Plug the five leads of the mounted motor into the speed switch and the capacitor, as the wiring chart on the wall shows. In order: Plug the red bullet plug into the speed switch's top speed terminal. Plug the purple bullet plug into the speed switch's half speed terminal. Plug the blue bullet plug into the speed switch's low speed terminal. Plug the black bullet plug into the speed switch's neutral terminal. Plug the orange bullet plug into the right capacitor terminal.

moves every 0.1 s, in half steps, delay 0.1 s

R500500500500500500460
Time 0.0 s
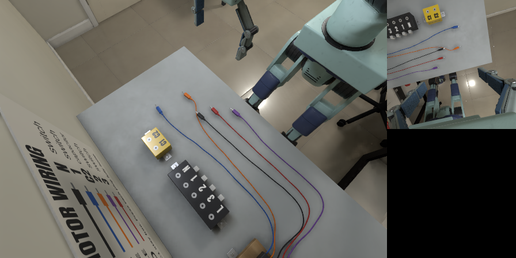C567 R512592351500600500434500575138e590485369

R501504498503496500460
R501508496506492500460
R501516490511484499500
R502524486517476499500
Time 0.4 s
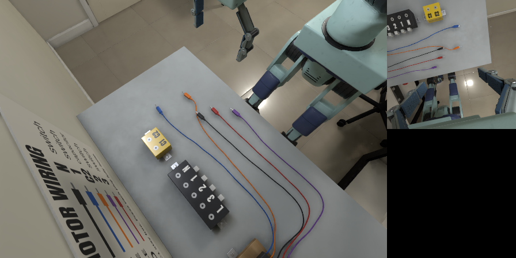C567 R512593350500600503431498572137e589485369

R503530484521472500460
R503532484523470498460
R502532486523470498460
R500534487521470500460
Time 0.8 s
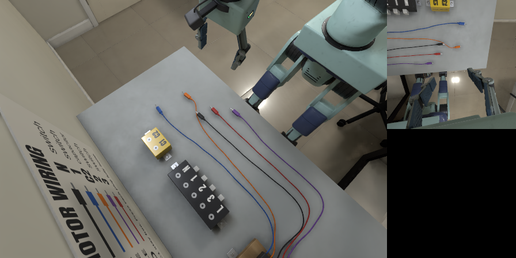C567 R512600347499598519417489554086e585487364

R503534487521470500465
R503532484523470498500
R502532486523470498500
R500534487521470500500
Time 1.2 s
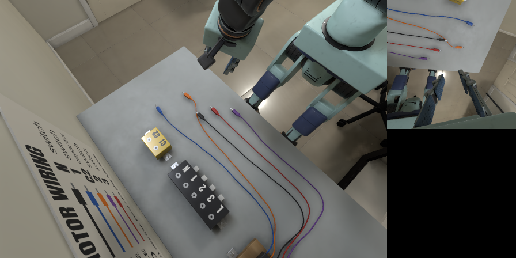C567 R513607343494594534407482532044e580490357

R503534487521470500500
R503534484521470500500
R503534487521470500500
R503534487523470498500
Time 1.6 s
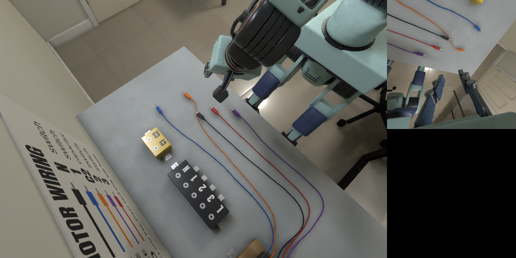C567 R513615340485587546402479507044e576494349

R503534487523470498500
R503534487521470500500
R505536488521470500500
R503534487521470500500
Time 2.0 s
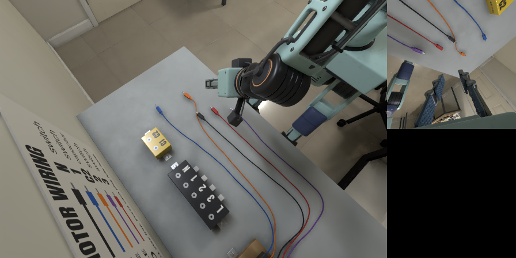C567 R514622338474579556404481481044e574499339

R503534487523470498500
R503536487523470498500
R503536487520470498500
R505534485520468498500
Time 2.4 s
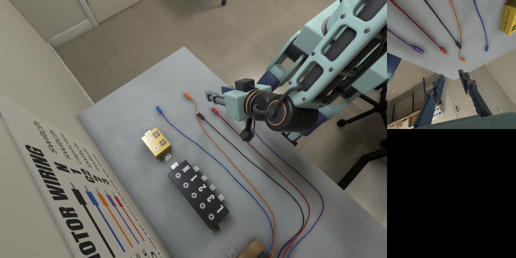C567 R515630335461569561410488457044e573506328

R505532485521470500500
R506534484521470500500
R505528485517476499500
R503518490511484499500
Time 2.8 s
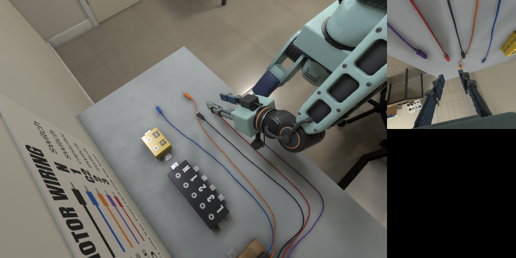C567 R516638331448560561422497437044e574514318

R501510496507490498500
hold
hold
R500502500499500502486
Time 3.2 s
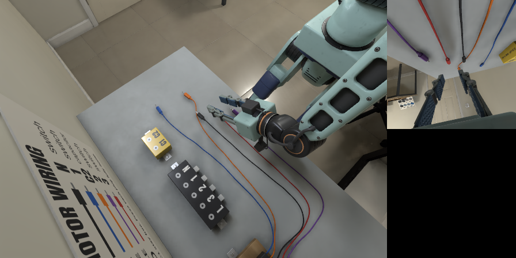C567 R516640331445557560427500432044e575518314

R500510500
R501520498500502500500
R500530497
R498538499
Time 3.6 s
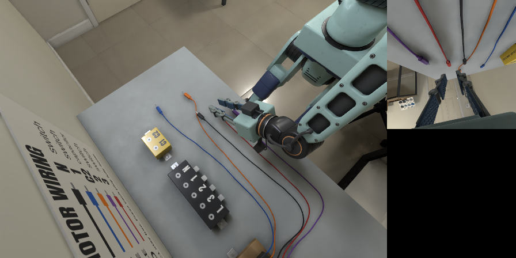C567 R516643330445557561426500433030e574519313

R498536499
R498530499
R498520499
R500512500
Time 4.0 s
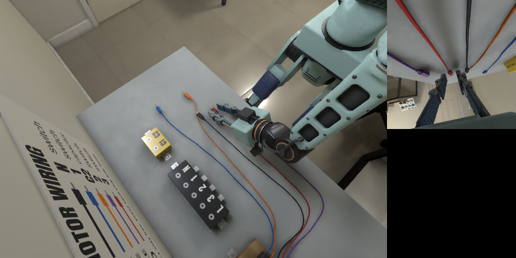C567 R516650330445557561426500433030e573526309

hold
hold
R500504500498502499500
R502502501498502499490
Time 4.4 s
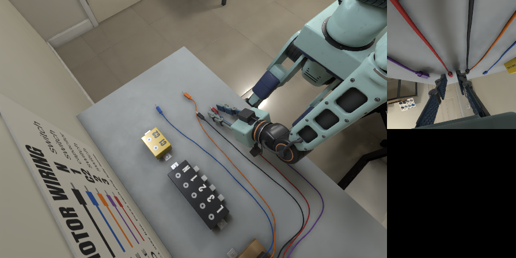C567 R516650330445557561426500433030e572527308

R503502500500502500490
R501502498500500500490
R500502500498500499490
R500502500498500499490
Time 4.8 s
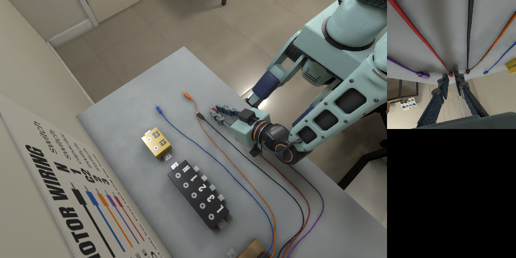C567 R516650330445557561425500434018e572527308

R500502500500500500486
hold
hold
R500498500
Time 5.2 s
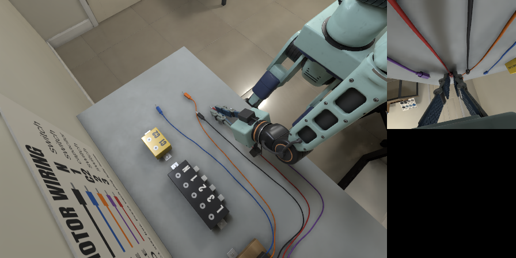C567 R516650330445557561425500434011e572527308

R500488500496502499500
R500474500490504497500
R500466500481508494500
R501464498474512491500
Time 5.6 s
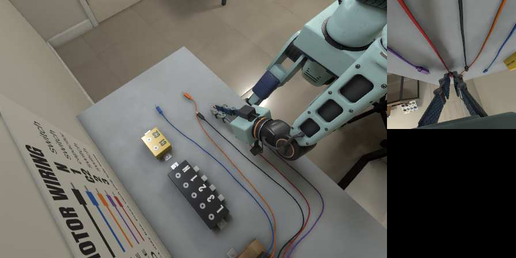C567 R516647330448561559424497435011e572523311

R503468500474512491500
R502476501478508492500
R500486500488504495500
hold
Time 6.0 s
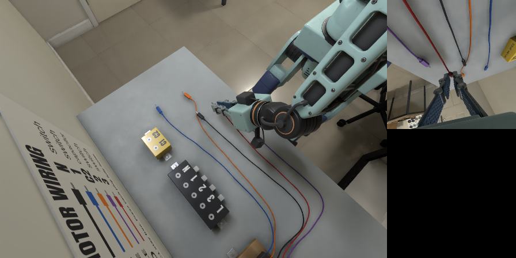C567 R517640330456574550419491442011e572510324

hold
hold
hold
R498492490496502499500
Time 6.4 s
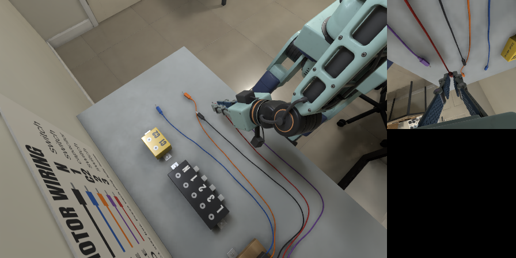C567 R517640330456574551419492442011e572509325

R494482479488506495500
R491470464480508493500
R489464454474510491500
R488462443469514490500
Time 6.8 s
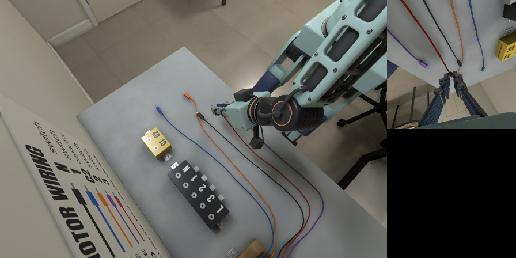C567 R515636324461581544416489447011e572506330

R487468439468514488500
R486474436467512490500
R486478436467512490500
R486480436467514490500
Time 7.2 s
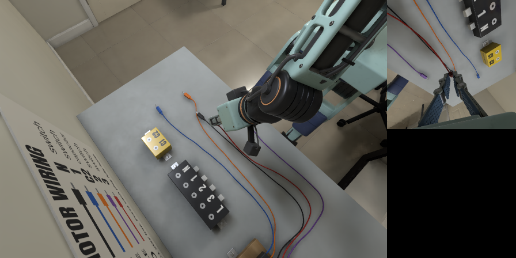C567 R513629311472592527410484459011e571501339

R485484437468514488500
R485488437468512488500
R486490436467512490500
R486494436467514490500
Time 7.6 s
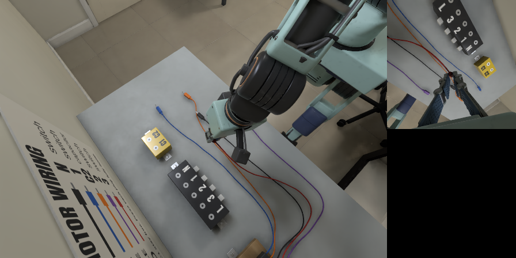C567 R510625297481598506405484472011e567500345

R488496437467512490500
R487498439467512490500
R487500439467514490500
R488506437468512488500
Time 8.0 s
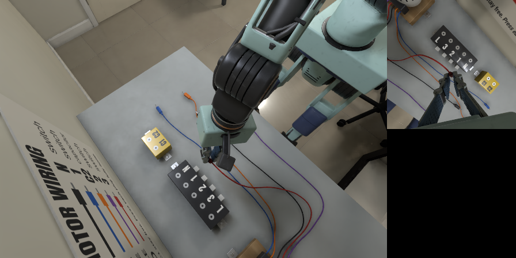C567 R507624283489598484402486485011e561502349

R488508437467512490500
R489510438467514490500
R490512441467514490500
R490518441467512490500
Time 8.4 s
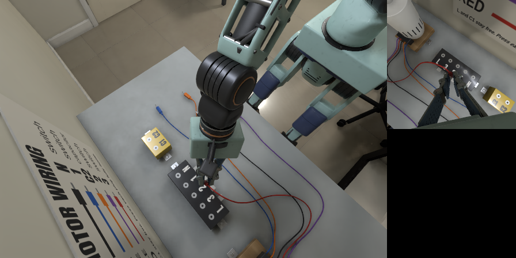C567 R504626270494592462400492498011e552508353

R490520444469510490500
R494518458477508493500
R498512472483506496500
R500506487491504498500
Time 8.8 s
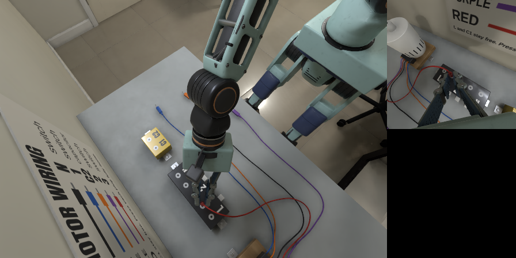C567 R502629259496583445400499506011e542517357

hold
hold
hold
hold
R502506501
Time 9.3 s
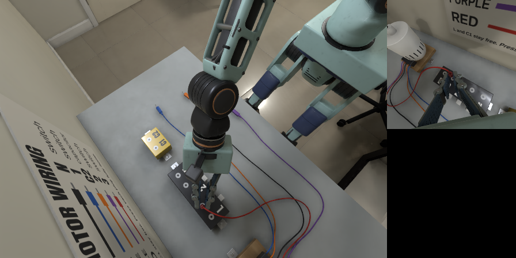C567 R502630258496582443400500507011e540518359

R502514501
R502520501
R502522504
R503520503
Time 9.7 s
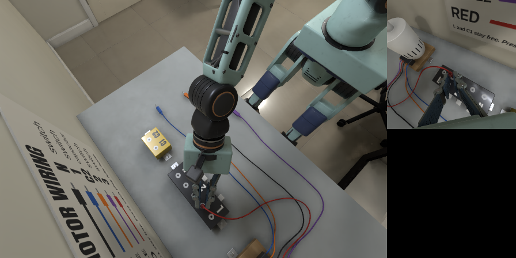C567 R503633258496582443400500507011e539520358

R502516501
R500514500
R500512500
R500512500
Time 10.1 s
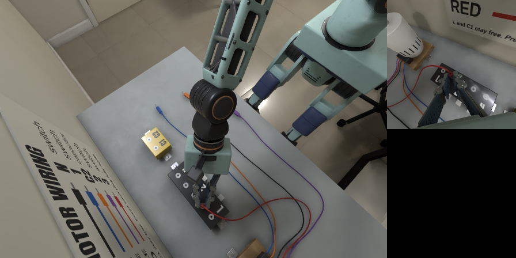C567 R503636259496582443400500507011e538522358

R500512500
hold
R500506500
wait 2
R500510500
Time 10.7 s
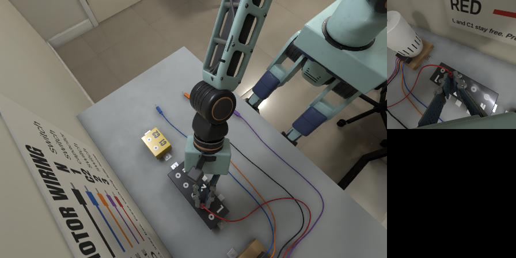C567 R503637259496582443400500507011e537523358

R500512500
R500516500
R500522500
R500524500
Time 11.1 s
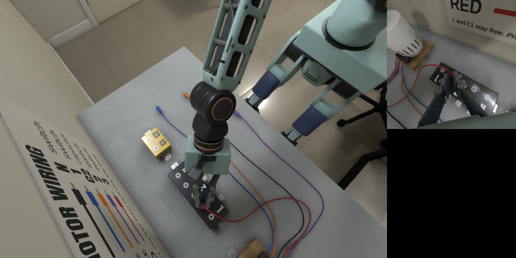C567 R503638259496582442400500507011e537523358

R500518500
hold
hold
R500508500
R500498500
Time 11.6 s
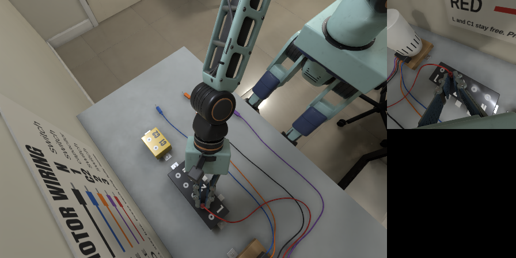C567 R503638259495581442400500507011e536524359

hold
R500496500
hold
hold
R500498500500500500516
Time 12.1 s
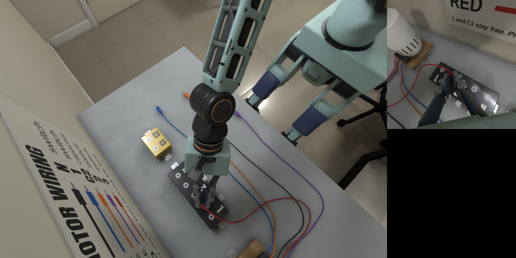C567 R503638259496582443400500507011e537523358

hold
hold
hold
R502496504
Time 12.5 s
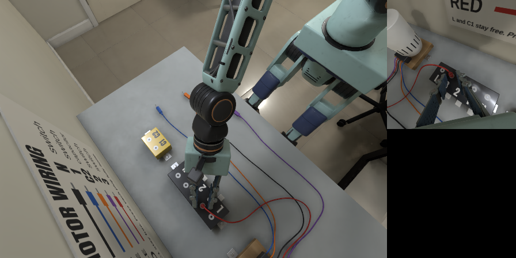C567 R503638259496582443400500507027e537523358

R502486513
R505474525506496502500
R510462540513494506500
R515460550522490508500
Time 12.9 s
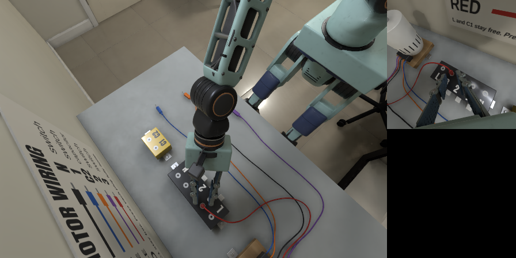C567 R503635262496583444400499506028e539520359

R519468555529488509500
R520480554533486510510
R523486554535484511500
R523490554535484511500
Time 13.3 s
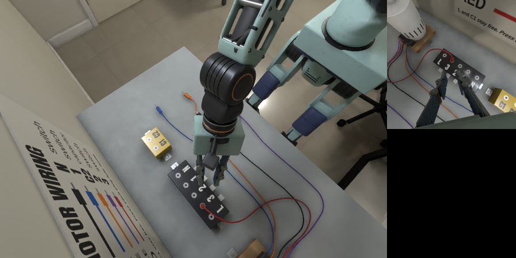C567 R507628273493592461400491497028e551508356

R523494554534486513500
R523498554534486513500
R525500553535486511500
R524502552536486513500
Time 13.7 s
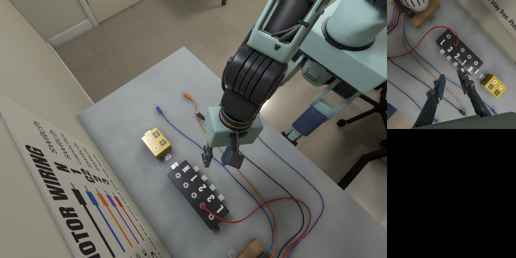C567 R512627285488598483403485482038e562501349

R524504552536486513500
R525506551535486511500
R525508551535484511500
R527510552535484514500
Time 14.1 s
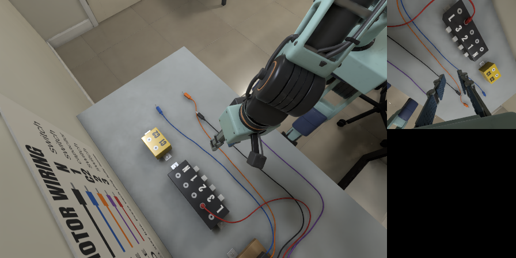C567 R517627296479598506407482468038e571499343

R528510550535486514500
R527512549535486511500
R527516549535486511500
R527518549534486513500
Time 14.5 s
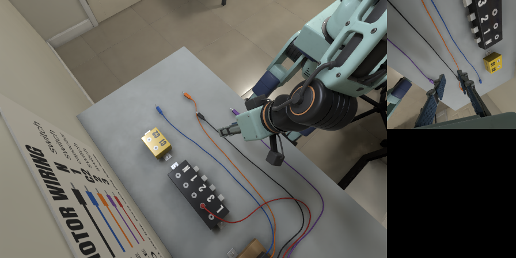C567 R523630307468591527413483453038e577499336

R525518548534484513500
R528522547535484511500
R526526546535486511500
R525528545534486513500
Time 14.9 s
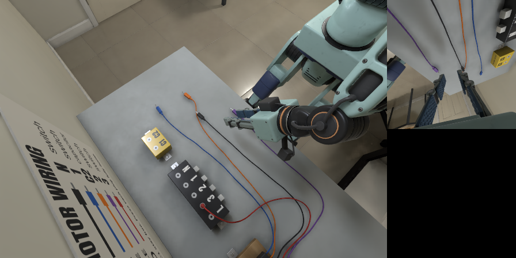C567 R529634317456578544421489440038e581503326

R522530542534486513500
R520528535528488511500
R516524524520492507500
R508514515512494505500
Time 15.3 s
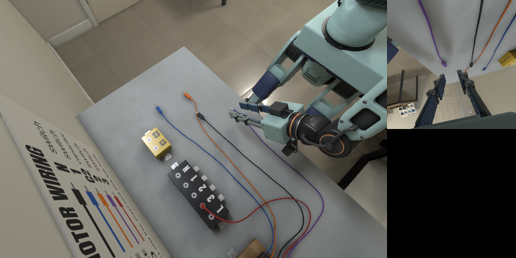C567 R534640326444562556428498430038e585514313

hold
hold
hold
R501514498500502500492
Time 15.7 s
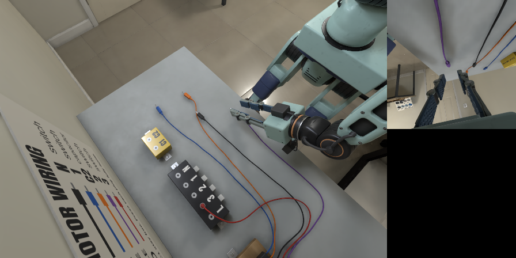C567 R535642328441557557430500428038e586517309

R501526498e488522487
R500534500
R499534502
R502526501
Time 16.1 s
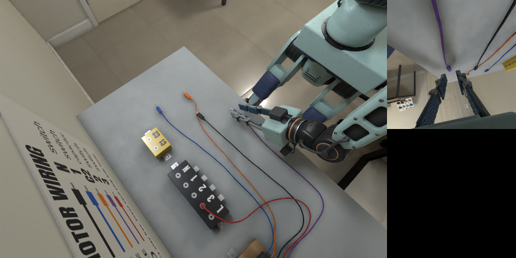C567 R535647328442557558430500429030e585521307

R500516500
hold
hold
R500504500498502499490
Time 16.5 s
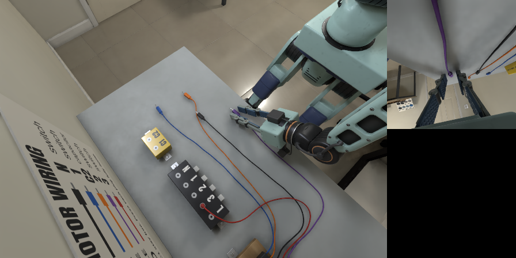C567 R535650328442557558430500429030e584524305

R500504500498502499490
R500504500500500500490
R498502499500498500479
hold
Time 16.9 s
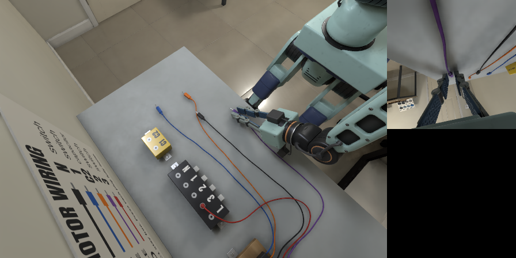C567 R535650329442557558429500430019e584525305

R500502500
hold
hold
R500500500498502499500
